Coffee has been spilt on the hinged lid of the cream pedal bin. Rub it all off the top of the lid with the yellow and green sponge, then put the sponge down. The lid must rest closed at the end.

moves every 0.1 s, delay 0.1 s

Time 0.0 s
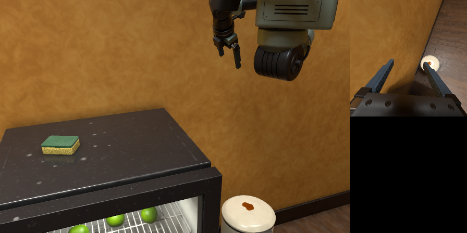C523 R552557516527578557557535425080e610504482

hold
R491506500497495502500
R478516499493487506500
R466524496490480509500
R458528493489476510500
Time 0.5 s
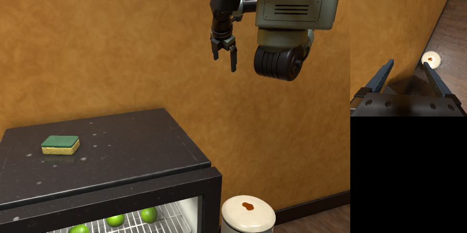C523 R543563516511584552567533433080e611512485

R453527490491473509500e499530512
R451523486493472508500e495526512
R451519482495472507500e490523513
R452517480497473506500
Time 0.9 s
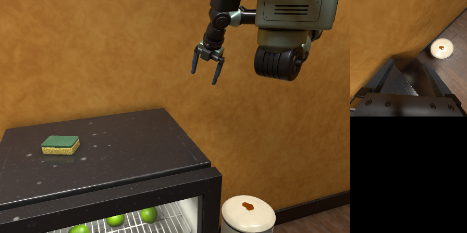C523 R521573510481589540585536462080e609523491

R453514478500474505500
R454511477502474504500
R454509475503475502500
R455508474504476502500
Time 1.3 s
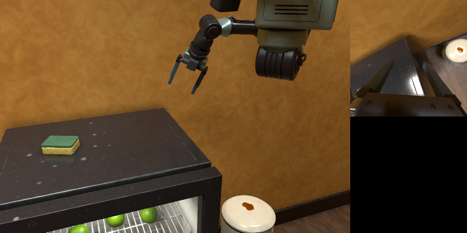C523 R501579500462587530592540498080e598530498

R456507473506476502500e467502513
R457505472507477501500e462499512
R457504471507478501500e459498510
R457503470508478501500
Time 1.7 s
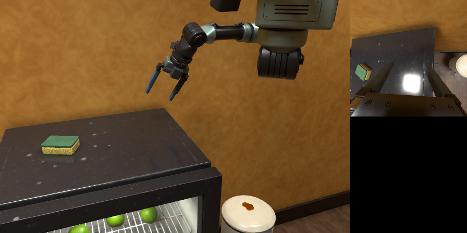C523 R481582487451584523585540535080e580530504

R458503470509479501500
R458502470509479501500
R459502470510479501500
R459502469510480501500
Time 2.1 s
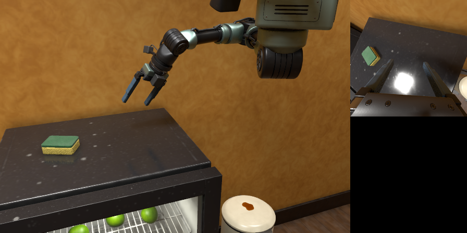C523 R462583474444581518568533566080e560529505

R459502469510480501500
R460503469511480502500e459495490
R459502469512480503500
R459503469512480503500
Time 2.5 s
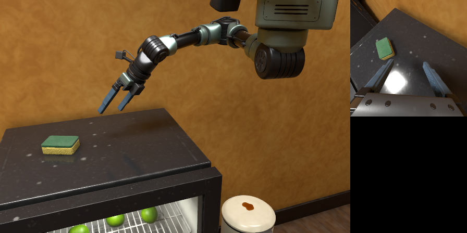C523 R443584460438577513543520588080e540527500

R459504469511480503500
R460505469512480504500
R464505473511482504500
R471504479509485504500
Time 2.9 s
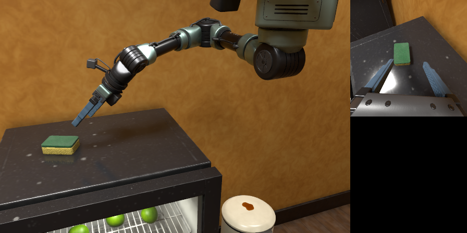C523 R425586447431572507514504599080e524528492

R482503487505490503500
R493501495
R499500499
R500500500
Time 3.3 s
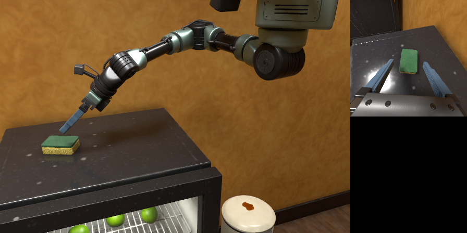C523 R420587443429570504505500600080e521529490

hold
R495507502
R488517503500501501500
R484524502
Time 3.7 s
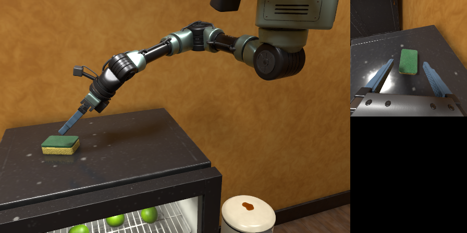C523 R418591444428570504506500600080e520532489

R484525502
R487524502
R489520501
R492516500
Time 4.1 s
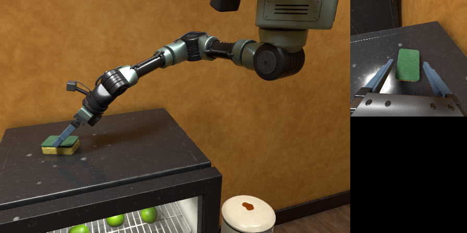C523 R412601445428570504506500600080e516539486

R495511500
R497506500
hold
hold
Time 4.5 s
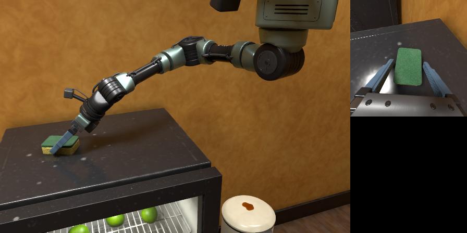C523 R410604445428570504506500600080e515541485

R500500500500500500464
hold
hold
hold
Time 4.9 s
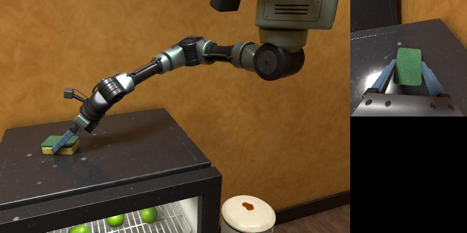C523 R410604445428569504506500600052e515541485

hold
hold
R500499500
R500491500500500500497
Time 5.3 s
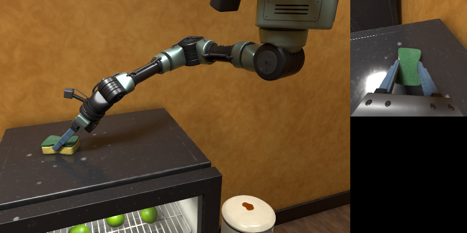C523 R410604445428569504506500600046e515541485

R501482501
R507472504
R512470505e511476509
R508481503
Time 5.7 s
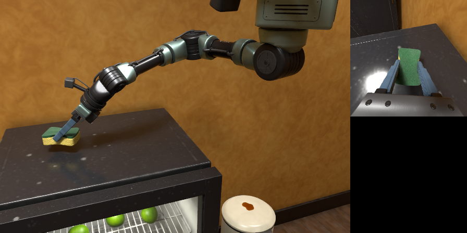C523 R413593446428569505506500600045e518534488

hold
hold
hold
R510497514500505499500
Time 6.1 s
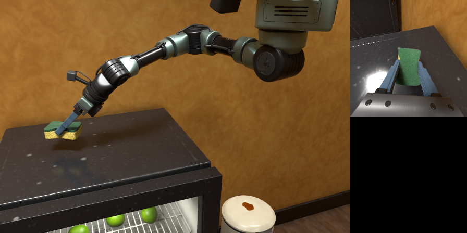C523 R413592446428569504506500600045e518532488

R520494528500511499500
R527492537500514500500
R531492541500516500500
R534492542500516500500
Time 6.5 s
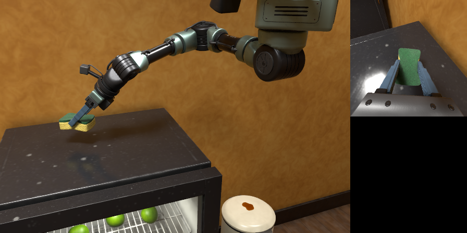C523 R425589461431570519526500596045e528530495

R537493540500516500500
R538494540501516500500
R539495539501516499500
R540496537500516499500e530491510
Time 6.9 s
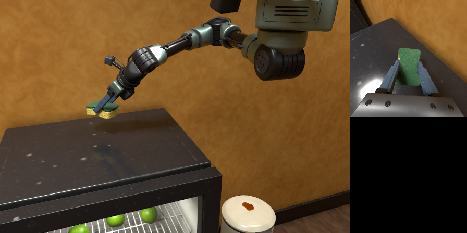C523 R442586479438570535549500587045e541527501

R541498536500515500500e531492508
R542500535500515500500
R544500534500516500500
R545501532500516499500
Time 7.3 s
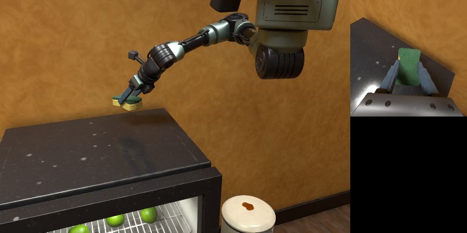C523 R461585495447570549568500573045e557525504

R545503530500515499500
R546505529500515500500
R547506528500516500500
R548508526500516499500
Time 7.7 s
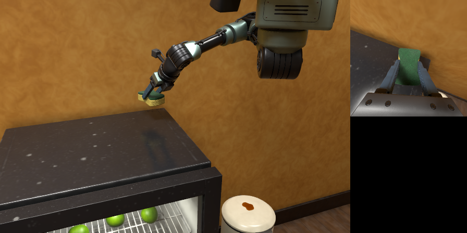C523 R482587508460570560584501555045e572525504

R548510525500516499500
R548512523500516500500
R549513521500516500500e530503494
R550515520501517499500e527502494
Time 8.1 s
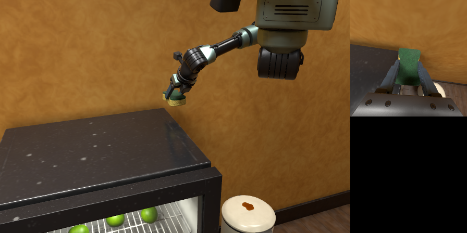C523 R504592518476570567594500533045e586526502

R549518518501517499500
R548520516500517500500
R548522514500517500500
R548524512500518500500
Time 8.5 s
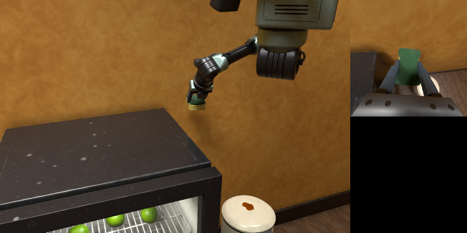C523 R526601525495570572600500507045e598530498

R547526510500518500500
R545529508500518499500
R543531507500518499500
R541532505500518500500
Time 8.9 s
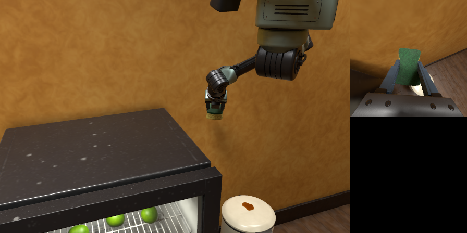C523 R547614529515570570598500479045e605538495

R539532502500518500500
R536534500500518500500
R534535499500518500500
R532536498500519500500
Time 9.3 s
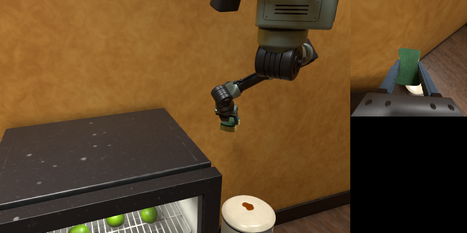C523 R563629529533570563588500453045e608548492

R530537496500518500500
R528538494500518500500
R526539494500518500500
R523540493499518500500
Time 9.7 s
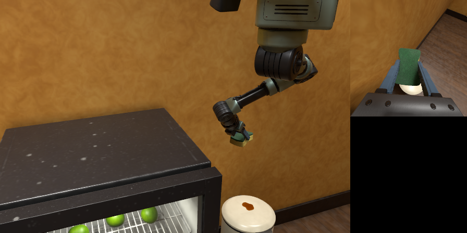C523 R576646527550569552572500430045e607561488

R521540492499518500500
R519540491500518500500
R518540490500517500500
R514536490500515500500
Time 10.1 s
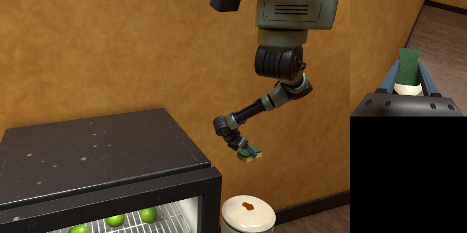C523 R585664523563570535549500413045e603574484

R510529492500512501500
R505516496500507501500
R502505499
R500500500500500500500
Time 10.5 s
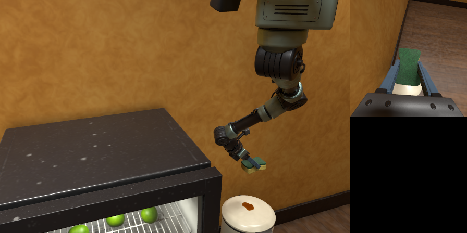C523 R588673521566570528539500408045e600580482

hold
R500500500
R500503500e500504499
R500509500e500510499
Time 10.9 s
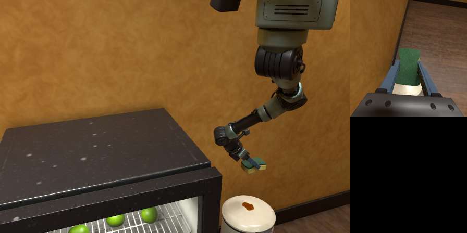C523 R588673521566570528539500408045e600581482

R500515500e500516500
R500521500e499520500
R500525500e497523499
R500523500e498521500
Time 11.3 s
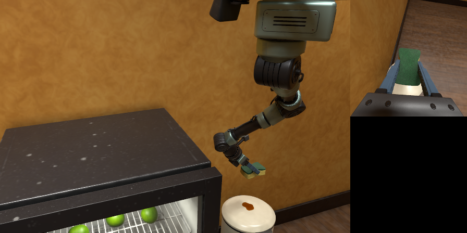C523 R588682521566570528539500408045e599589481

R499520500e500520500
R500519500e501520500
R500519500e501520500
R500520500e500520500
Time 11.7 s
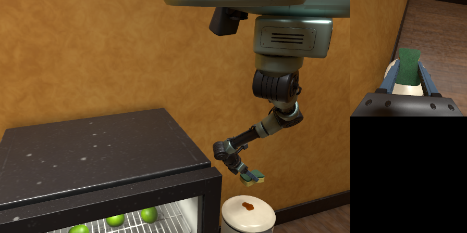C523 R588691521566570528539500408045e599598482

R500520500e500520500
R500520500e500520500
R500519500e500520500
R500519500e500519500
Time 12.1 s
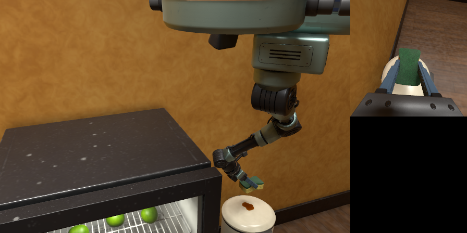C523 R588700521566570528539500408045e599607481

R500518500e500518500
R500518500e500518500
R500517500e501518501
R500513500e503516501
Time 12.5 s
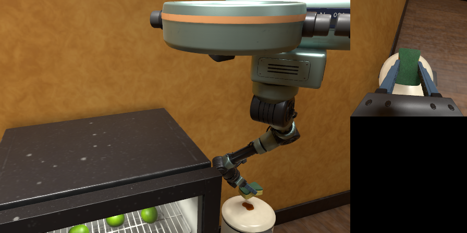C523 R588709521566570528539500408045e599615482

R500506500e503509501
R500501500
hold
hold
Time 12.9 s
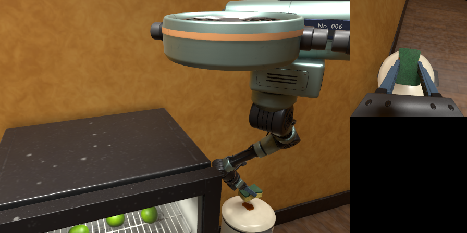C523 R588710521566570528539500408045e600618482

hold
R500516501
R500532502
R500541502
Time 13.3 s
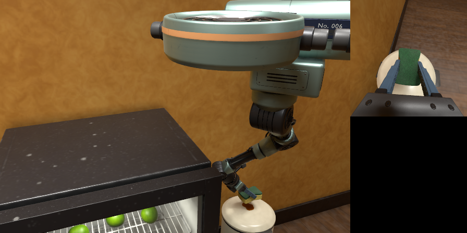C523 R588717521566570528539500408045e596621481

R500541498500501500500
R498526485503504500500
R498509475505507500500
R508505480503507503500
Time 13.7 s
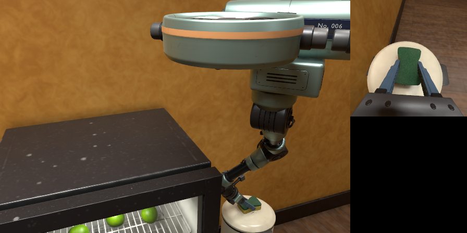C523 R588728516569568527533503406045e589629477

R520504495500504505500
R516502514496497504500
R506501529493490501500e502496503
R492501534493486498500e488500506
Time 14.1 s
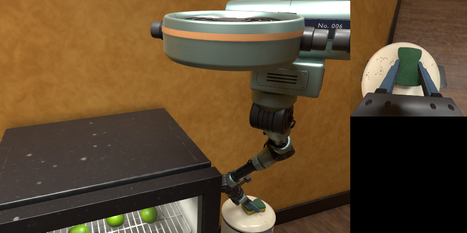C523 R593728521565572526537501407045e594627477

R479502529494486497500
R469502520496488495500
R464503508498491494500
R465504494501496494500
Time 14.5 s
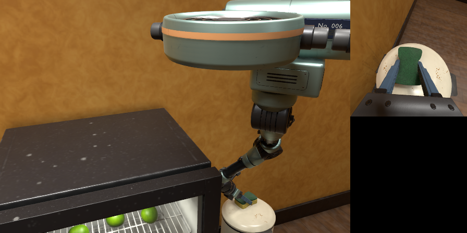C523 R582729529566568533552491415046e581629480

R469505483504501495500
R478505472506506497500
R488504464508510500500
R495504463508512501500
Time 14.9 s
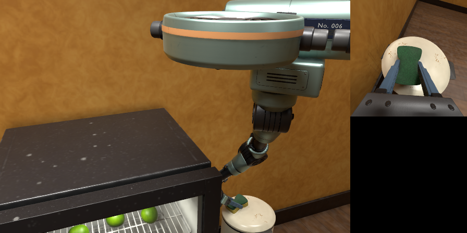C523 R573730519572561534545497411046e571634476

R499504467507511501500
R500503479504507501500
R500502491
hold
